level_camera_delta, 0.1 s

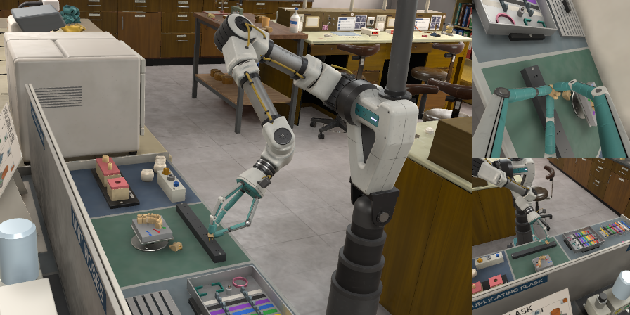R -1 731 1226, -57 62 -54, -82 -34 46, 8, tips 0 -6 197, 12 4 199, -12 4 199. Base. Camera 784, 3 39 92, 100 -8 0

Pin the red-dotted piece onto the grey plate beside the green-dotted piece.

R510499483536475538493t500503499i488497496m513497496 B500500500
